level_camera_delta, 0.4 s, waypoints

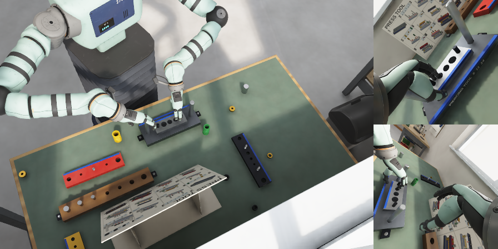R -117 1030 509, 17 99 3, 97 -16 -18, 69, tips 12 -2 104, 20 80 106, 6 81 105. L 5 1179 642, 2 100 -7, -25 7 97, 35, tips 13 -15 104, 19 -62 104, 6 -64 105. Base. Camera 1229, 4 89 45, 100 -4 0

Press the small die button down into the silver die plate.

R502501498500500500501i500500500m500501500 L500491501504500501501t500500500i502498502m500500500 B500500500
